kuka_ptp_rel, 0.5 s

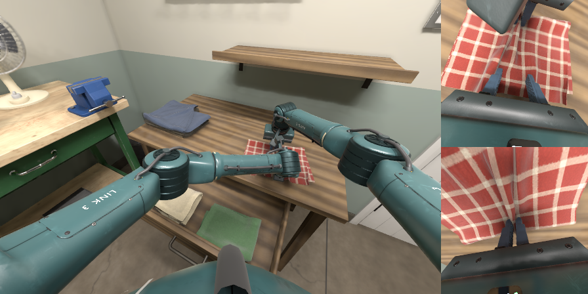R joints 79 11 -88 30 -103 68 -147, 689 -206 776, 25 -6 -97, 21 98 0, 8. L joints 72 -16 -96 56 39 -64 74, 550 -186 778, 61 -15 -78, -23 -97 1, 50. Torso joints 314. Base. Head 3 40. Camera 113 5 1251, 76 4 -64, 5 -100 0

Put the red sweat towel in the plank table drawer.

R: GRIP(4.9)
L: PTP_REL {A1 0.06, A2 -0.09, A3 0.27, A4 -0.20, A5 0.32, A6 0.00, A7 -0.45}
L: GRIP(53.1)
